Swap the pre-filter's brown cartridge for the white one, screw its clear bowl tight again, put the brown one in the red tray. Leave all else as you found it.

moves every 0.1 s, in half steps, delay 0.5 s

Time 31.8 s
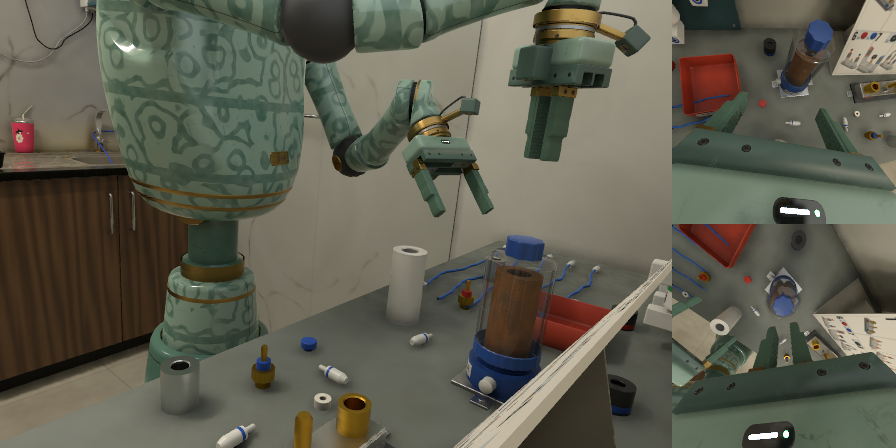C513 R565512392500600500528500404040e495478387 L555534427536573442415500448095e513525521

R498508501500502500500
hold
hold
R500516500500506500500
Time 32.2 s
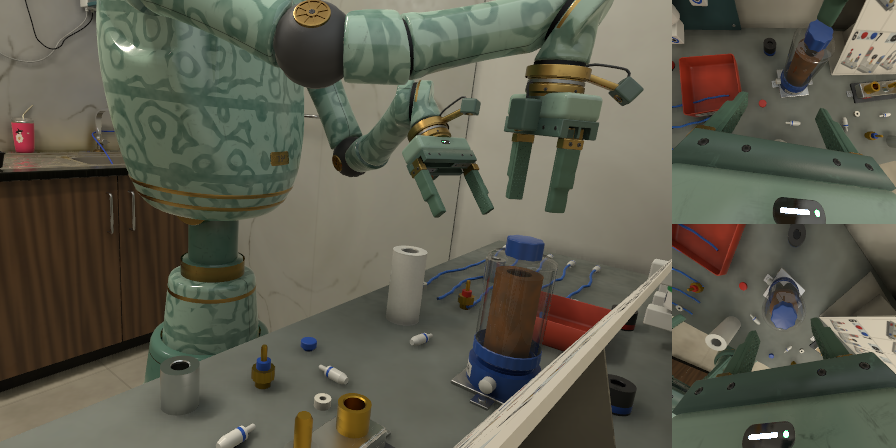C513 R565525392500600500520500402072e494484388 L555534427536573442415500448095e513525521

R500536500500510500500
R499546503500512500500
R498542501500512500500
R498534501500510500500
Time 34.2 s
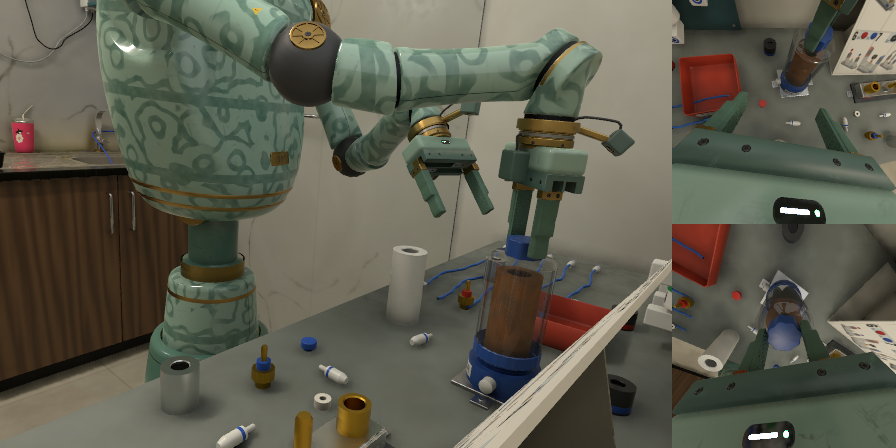C513 R565538392500600500514500401045e492488390 L555534427536573442415500448095e513525521

R500494500
hold
hold
hold
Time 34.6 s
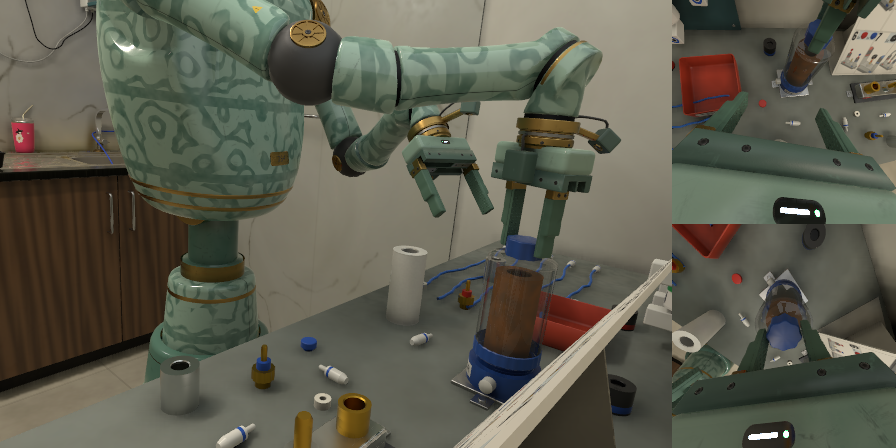C513 R565537392500600500546500411045e492488390 L555534427536573442415500448095e513525521

hold
R498476501
R498452501
R500426500
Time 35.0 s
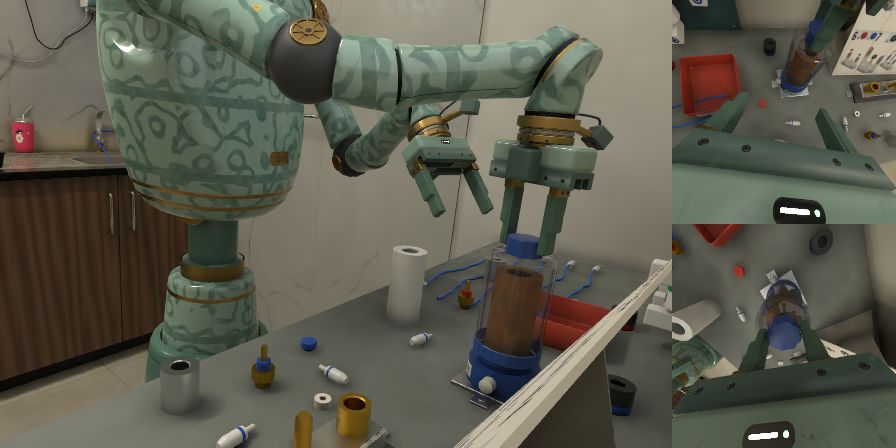C513 R565537392500600500555500416044e493487390 L555534427536573442415500448095e513525521

R500408500
R501394502
R500394500 L499500498
R494408494 L503504482
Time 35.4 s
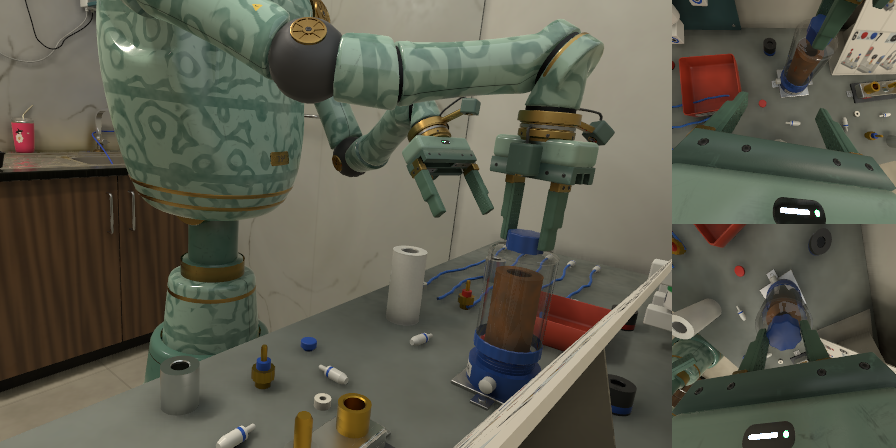C513 R565532392500600499555499416044e493486389 L555534427536573442415500448095e513525521

R484432484e496454463 L505508463
R470458468e475464437 L508512441
R452478449e457480421 L512516427
R434492433e439490411 L512520420
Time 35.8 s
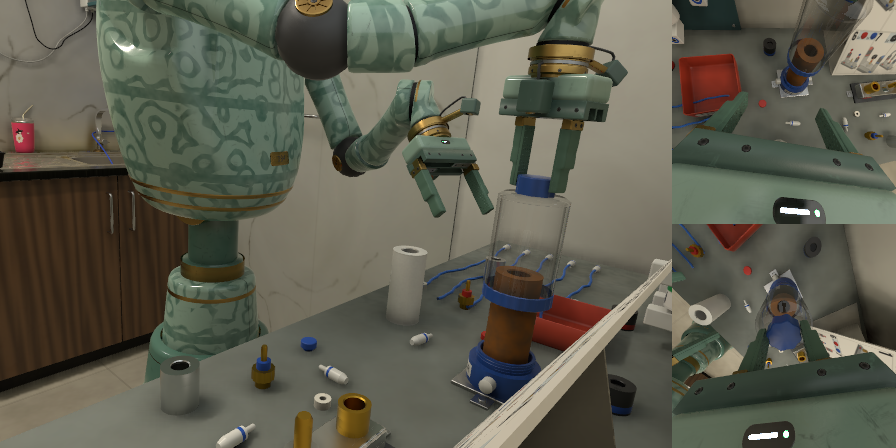C513 R565512392500600499555499416044e495478387 L555534427536573442415500448095e513525521

R424498424e429496412 L511518425
R419500421 L508514441
R423500424 L505508458
R431498432 L503504478
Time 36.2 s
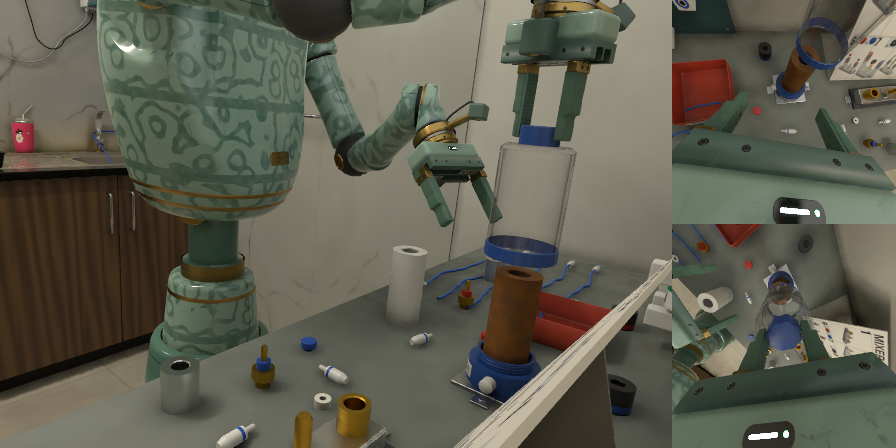C513 R559502386501600499555499416044e491471375 L557537415535573442415500448095e514522511

R445500447
R470500472
R489498491
hold
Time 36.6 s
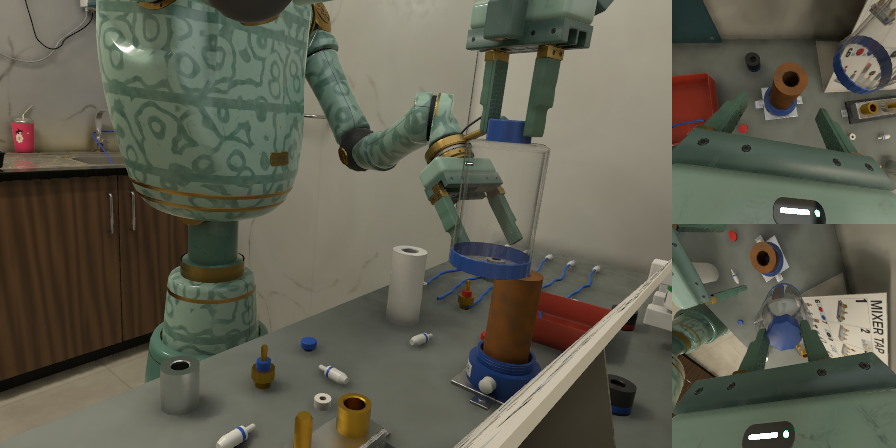C513 R543502370501600499555499416044e476471359 L559540402536573442415500448095e516518501

R500498500
L499500498
L504514488
L513530477
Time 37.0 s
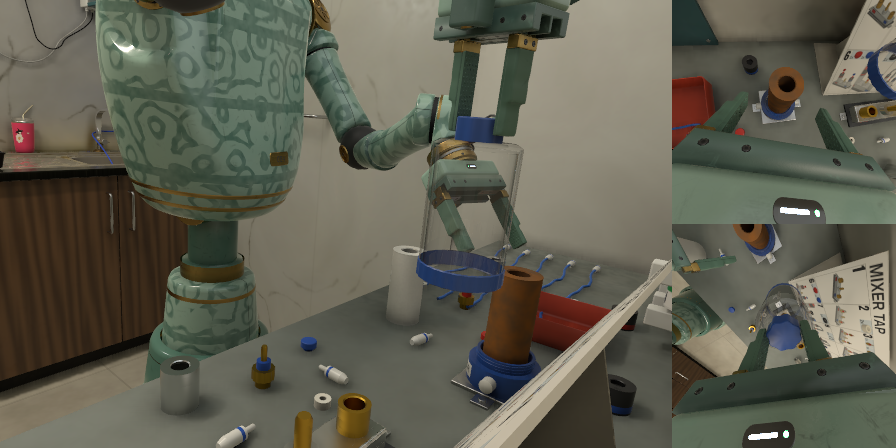C513 R536502362500600500555500416044e468471353 L559540401536573442415500448095e516518500

L522544465
L525552456
L524552458
L520546464497500499485
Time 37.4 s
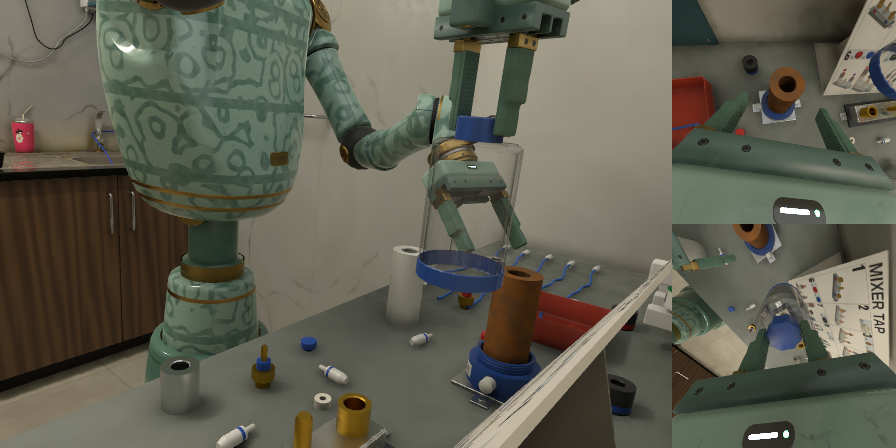C513 R536502362500600499555499416044e468471353 L560541400536573442415500448095e517517499

L514534472
L511522482
L505510490
L501502497
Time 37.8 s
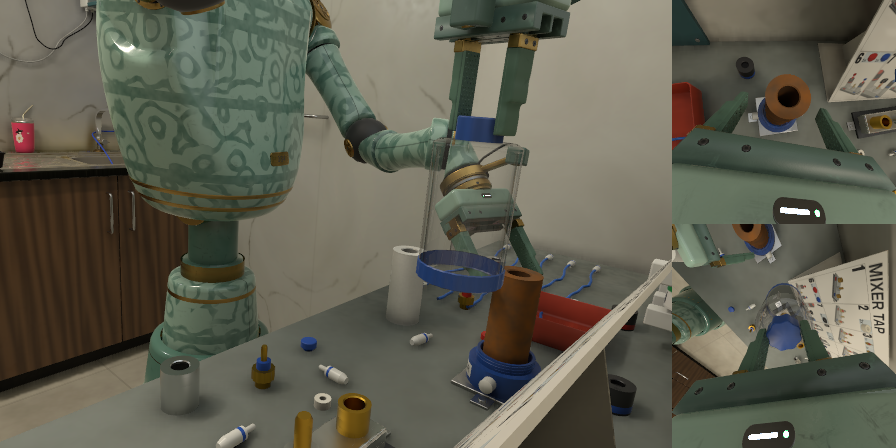C513 R536502362500600499555499416044e468471353 L565552392536573442415500448095e519512492

hold
L501498502500500500473
hold
hold
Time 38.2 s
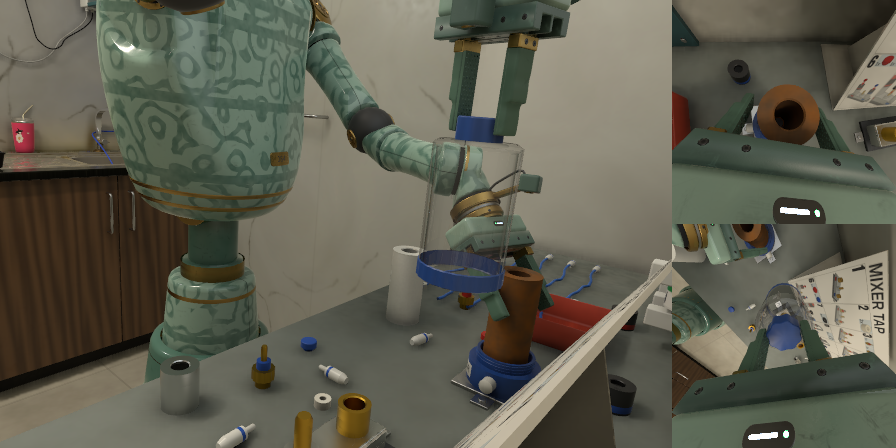C513 R536502362500600499555499416044e468471353 L567558388536572441415500448080e519508486

hold
hold
L498498501500500500496
hold
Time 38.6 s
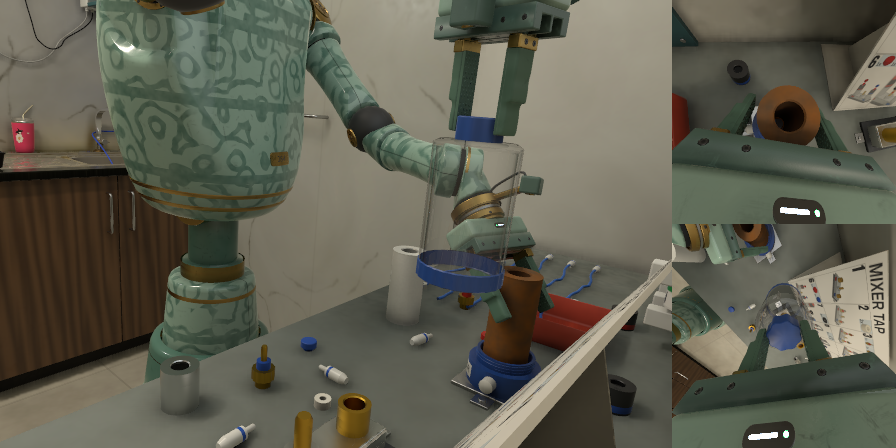C513 R536502362500600499555499416044e468471353 L567557387536572441415500448056e519507486

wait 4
L498496501
hold
hold
hold
L501476502500498500500
L501450502500494500500
L506428506500492500500
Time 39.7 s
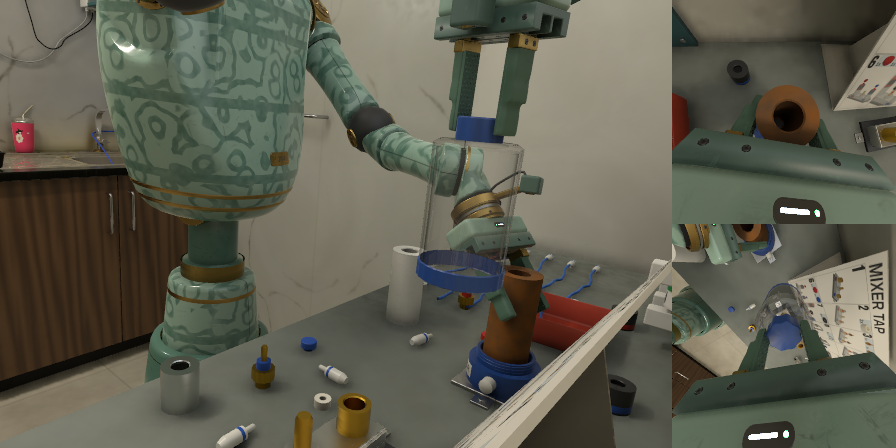C513 R536502362500600499555500416044e468471353 L567557387536572441415500448057e519508486

L513422515500492500500
L528434529500492500500
L542456545500490500500
L558476561500490500500
L571492576500490500500
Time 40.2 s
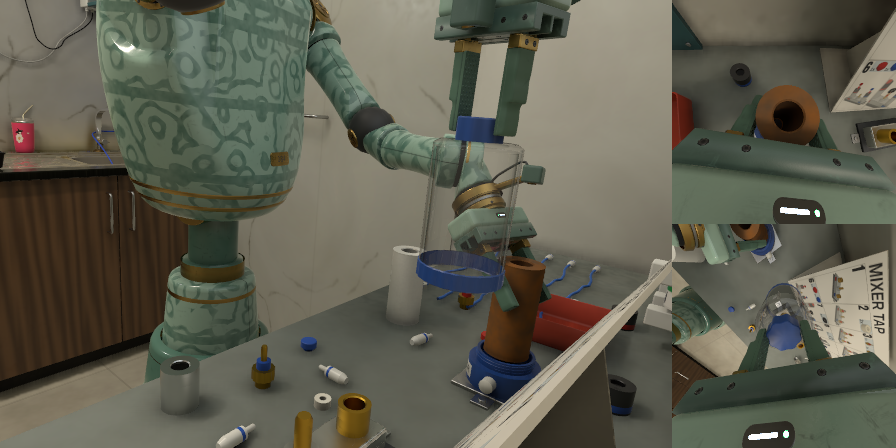C513 R536502362500600499555500416044e468471353 L567552388537573442416500446057e519508487

L580498583500490500500
L580498583500490500500
L577498582500490500500
L578500584500490500500
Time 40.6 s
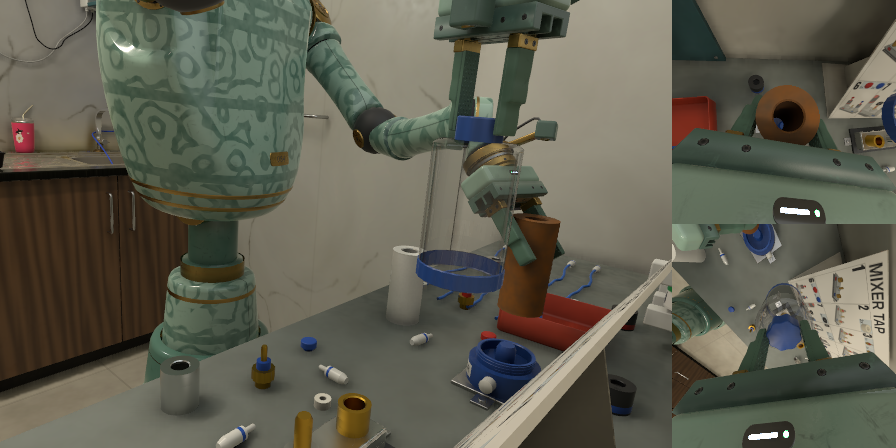C513 R536502362500600500555500416044e468471353 L574539395541573445420500440057e524508493

L574508579499490498500e518496541
L568518572500490500500e513498532
L550536555500490500500
L533550537502490499500
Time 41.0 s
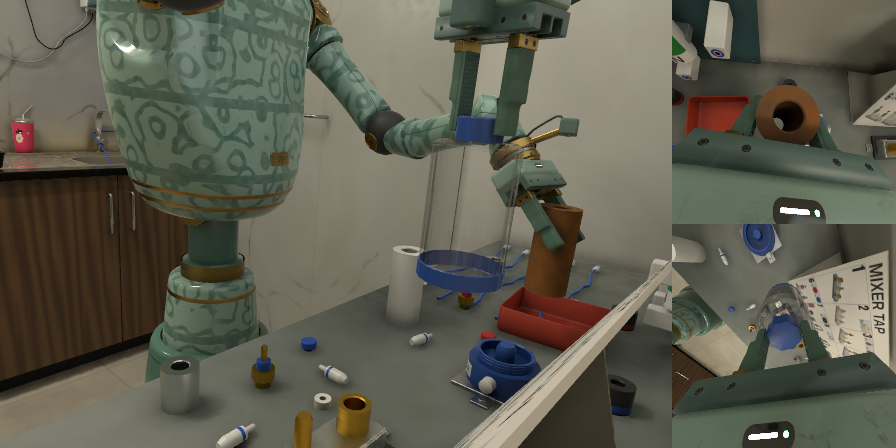C513 R536502362500600499555500416044e468471353 L591538412545573448424500435057e531508504

L517552520502492499500
L505544509499494498500
L499526503
hold
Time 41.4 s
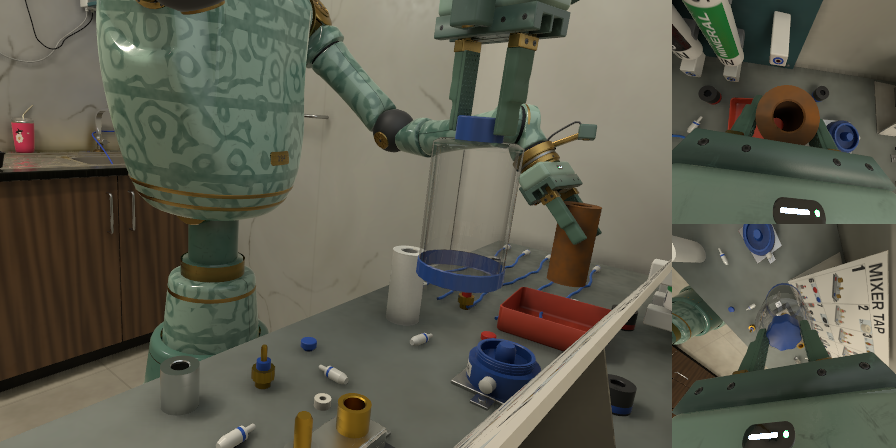C513 R536502362500600499555499416044e468471353 L605540426548573450428499430057e534508511

hold
hold
L498516501
L498534501
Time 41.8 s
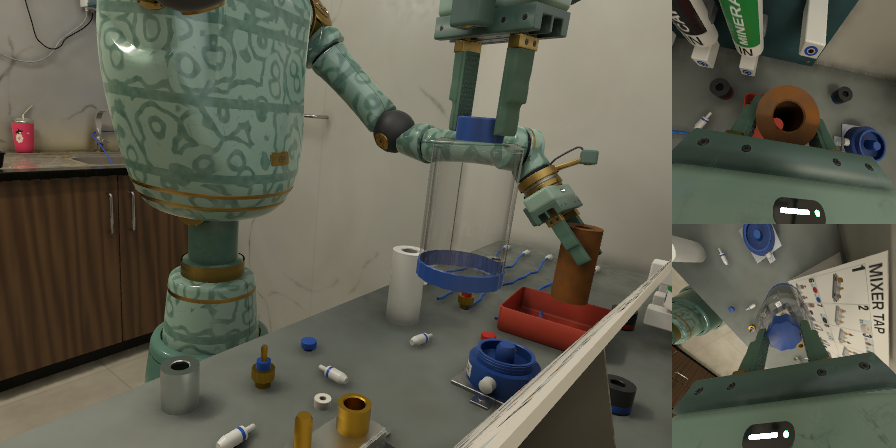C513 R536502362500600499555499416044e468471353 L610550431551573454433500426057e533509511

L498544501
L498544501
L498538501
L501530502
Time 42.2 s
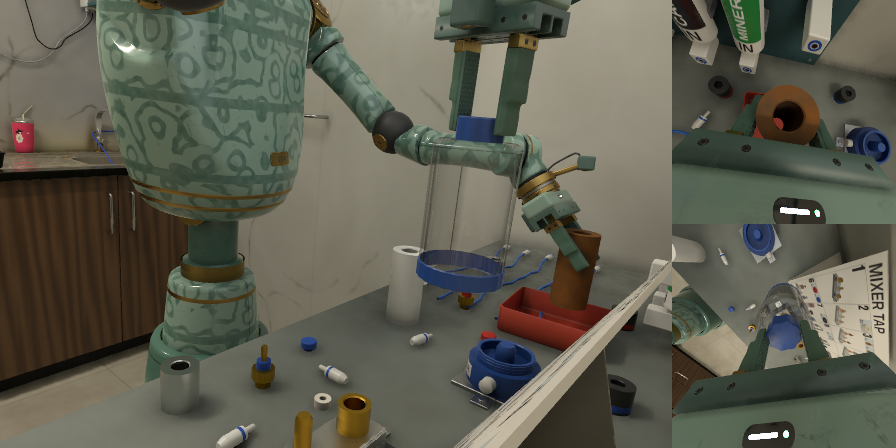C513 R536502362500600499555499416044e468471353 L610553431551572453433500426057e533509511

L501522502
L498516501
L498508501
L496506501501500502500
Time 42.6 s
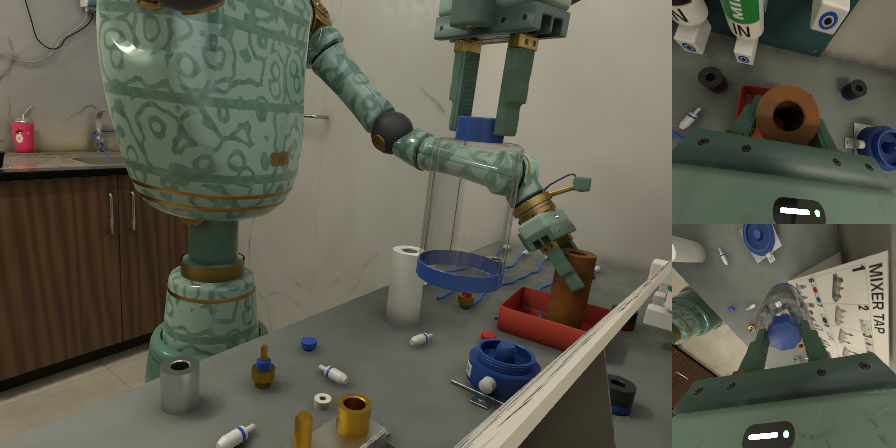C513 R536502362500600499555499416044e468471353 L610562431551572453433500426057e532509509

hold
hold
L500498500500500500500
hold
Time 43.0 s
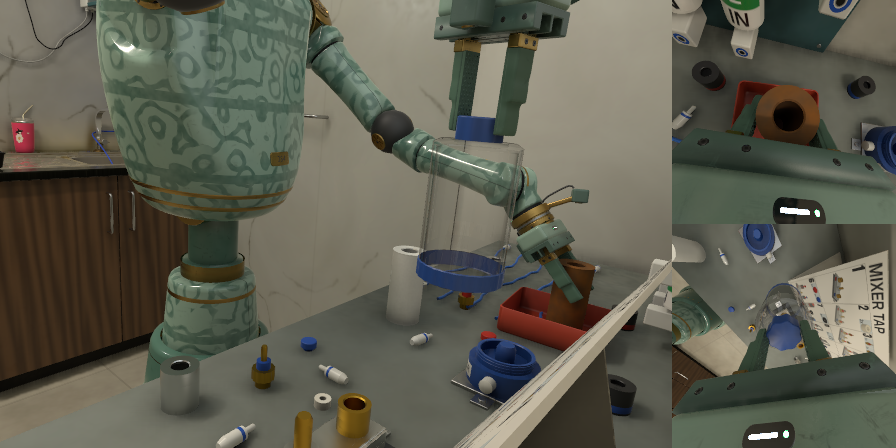C513 R536502362500600499555499416044e468471353 L610565431552572453433500426057e532508507

hold
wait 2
L498500501500500500538
hold
hold
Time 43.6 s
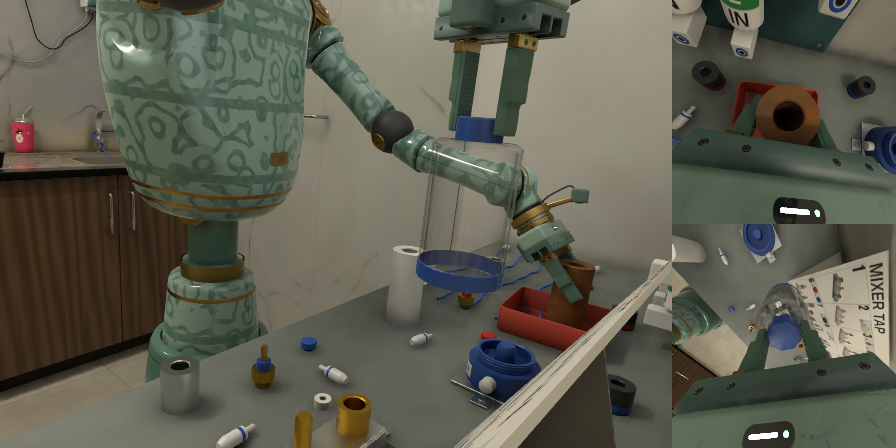C513 R536502362500600499555500416044e468471353 L610565431551572454433500426056e532508507

hold
L497494503
L487482513501500502500
L474466523
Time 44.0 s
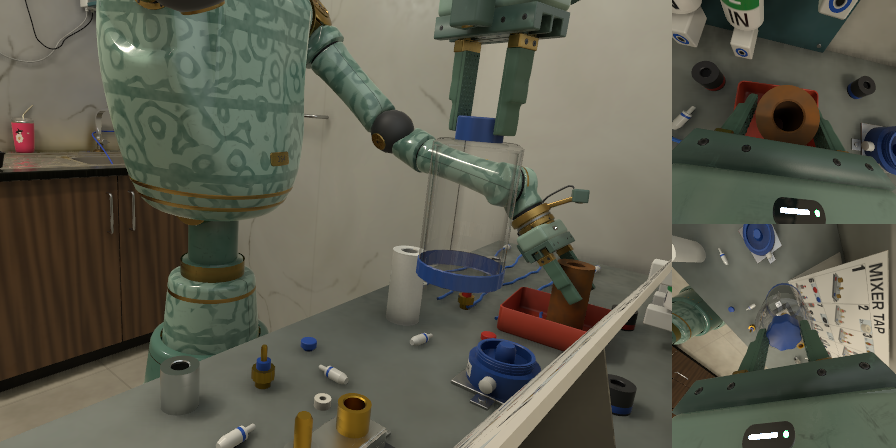C513 R536502362500600499555499416044e468471353 L610565431551572454433500426086e532508507

L460444532
L447434538500502500500
L433442535500504500500
L418458527501506502500e465530554
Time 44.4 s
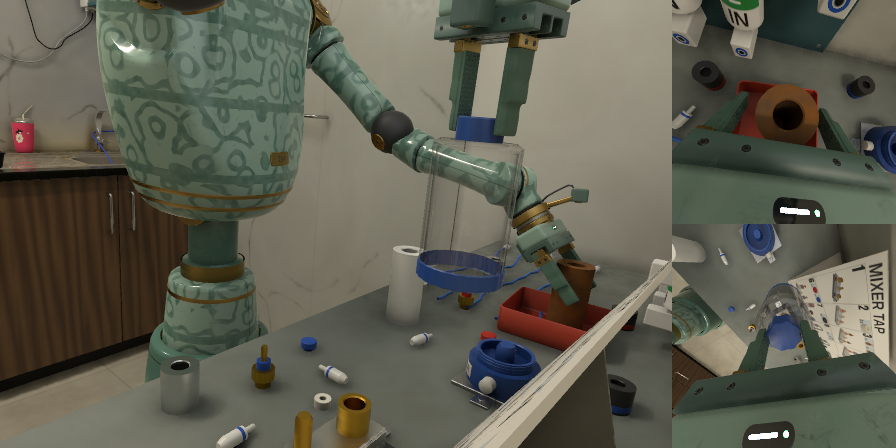C513 R536502362500600499555500416044e468471353 L609564432551572454433500426094e532510509

L404476521503508501500e456532546
L392490517503510501500e453530543
L387496514503510503500e452528539
L389498513503510503500e451524535
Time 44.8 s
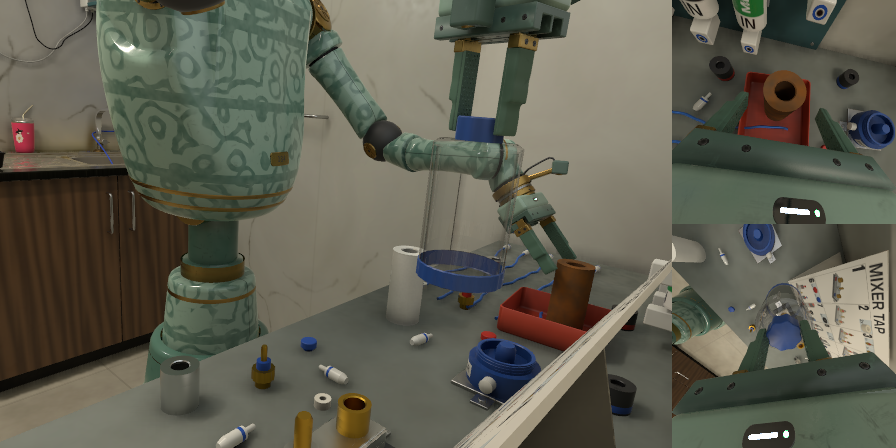C513 R536502362500600500555500416044e468471353 L600553439551573453432500426094e529514520

L389498513503510503500e450522533
L389498513503510503500e449520531
L386498512503510503500e448518528
L389498513503510503500e447516526
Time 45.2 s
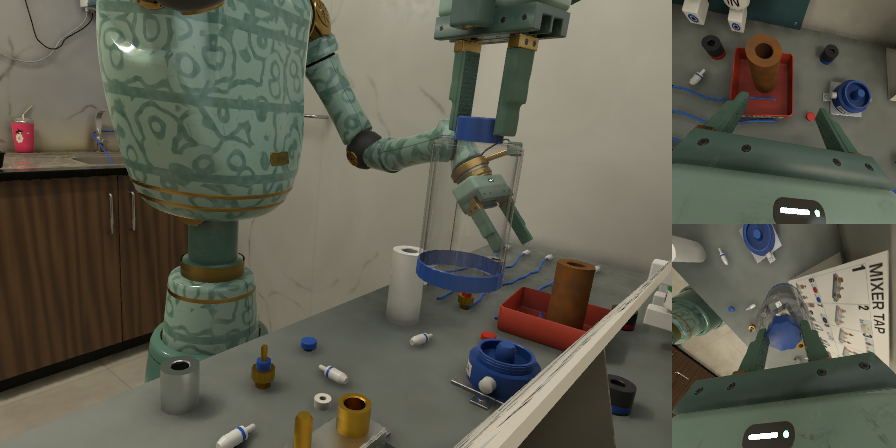C513 R536502362500600500555500416044e468471353 L580549443547574451428500431094e520521531

L399498512501510504500e451512523
L411498510501508502500e455510517
L431498508503506501500e464506512
L451498505503504501500e475504506
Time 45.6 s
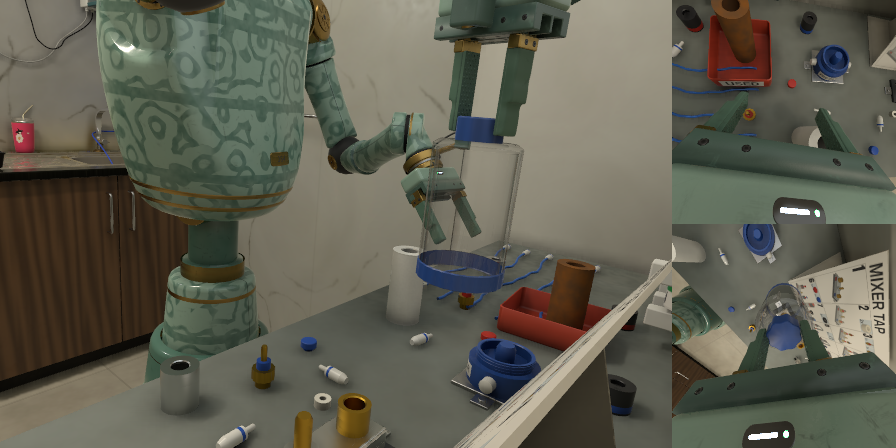C513 R536502362500600500555500416044e468471353 L556548446542575450423500436094e510526538

L477500501e489502504
Le496502501
L500500500
hold
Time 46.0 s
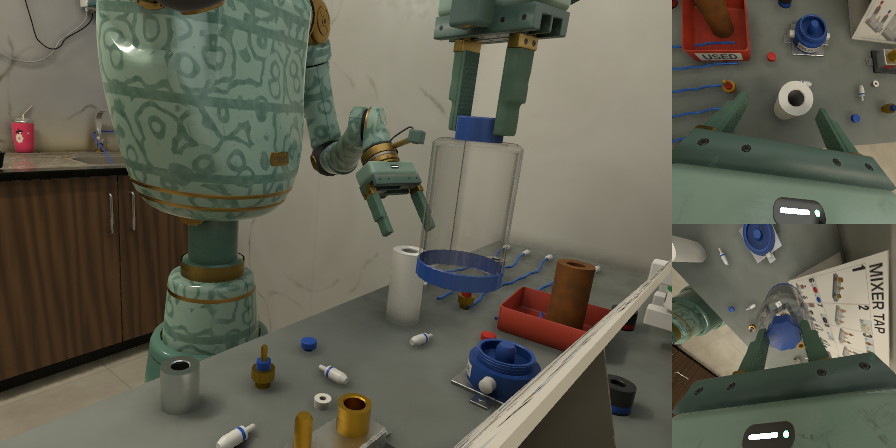C513 R536502362500600499555500416044e468471353 L535548448538577448419500441094e498529544

L501504497
L506518487
L515536476
L522552465
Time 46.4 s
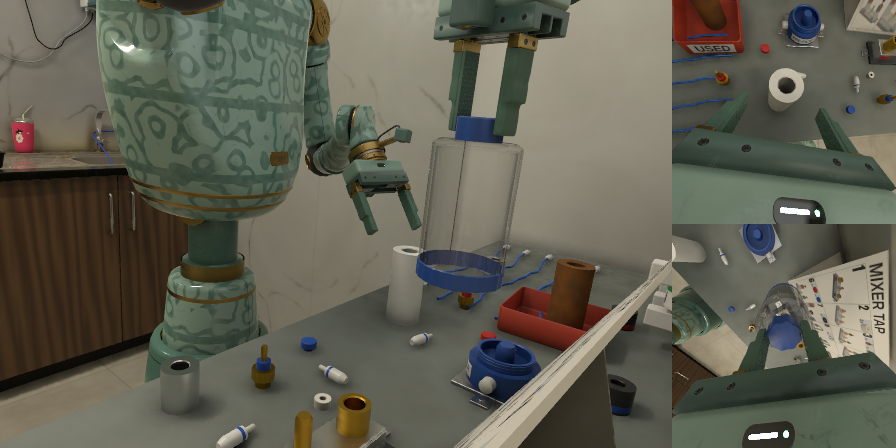C513 R536502362500600499555500416044e468471353 L532548449537577448419500441094e496529544

L527560462
L524556465
L520546470498500501485e509502476
L514534479e504502480
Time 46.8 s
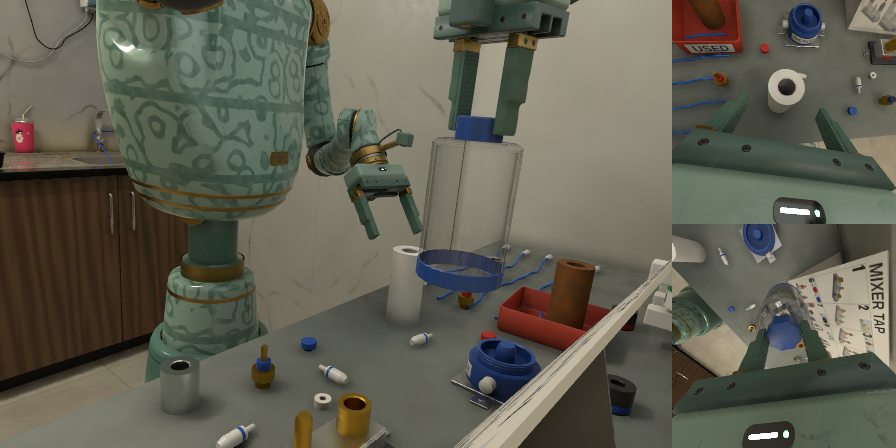C513 R536502362500600499555499416044e468471353 L534552446537577449419500442094e497529543

L510522486
L504510492
hold
hold
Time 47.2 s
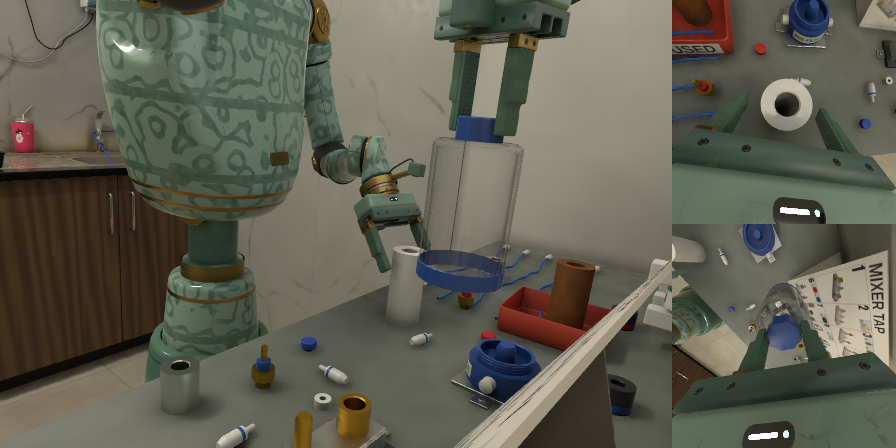C513 R536502362500600499555499416044e468471353 L539564438537577448419500441094e501529537

L501498502500500500473
hold
hold
L498500501
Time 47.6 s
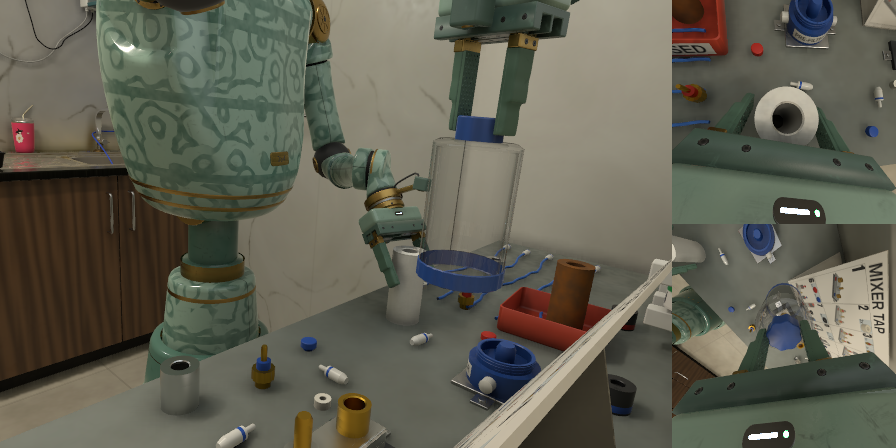C513 R536502362500600499555499416044e468471353 L540567436537577448419500442079e501529535

hold
hold
hold
L500478500500502500500
L500452500
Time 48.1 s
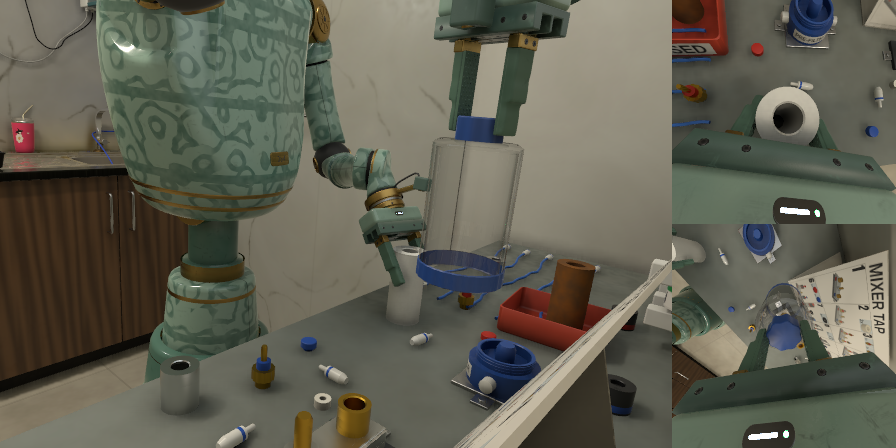C513 R536502362500600499555499416044e468471353 L540567436537577448419500442057e501529535

L503426495
L506412487500502500500e509500470
L514410472
L524420456500504500500
L534438438
L544458422500502500500
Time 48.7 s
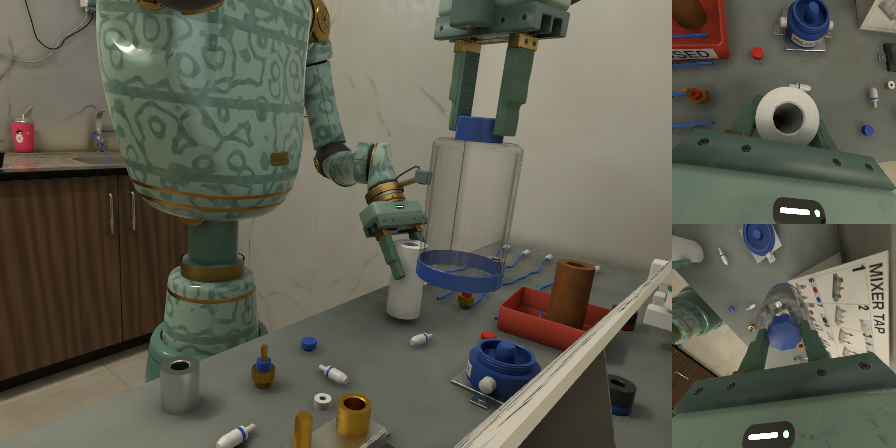C513 R536502362500600499555500416044e468471353 L541560436537577448418500442057e503529534

L549476412499502498500e537470414
L550488408499504498500e536462417
L552496407e536456419
L552498407498502501500e534448419
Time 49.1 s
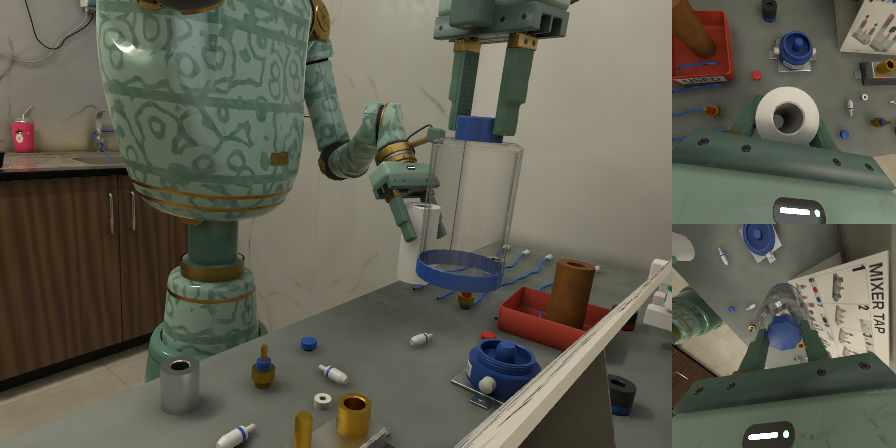C513 R536502362500600499555499416044e468471353 L543545431536577447417499444057e506528526

L548502410498502501500
L545506418
L534522436499502498500
L524536458
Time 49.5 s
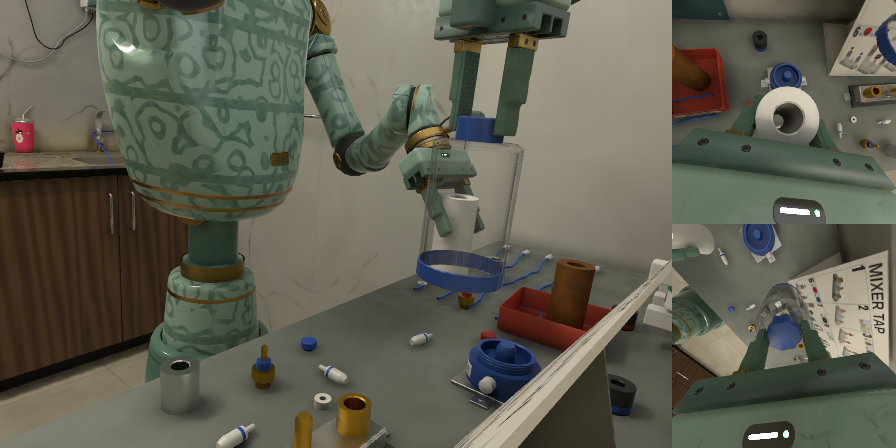C513 R536502362500600499555499416044e468471353 L555539411534577447416500446057e516519503

L514544479497502499500
L506540492
L500526500
hold
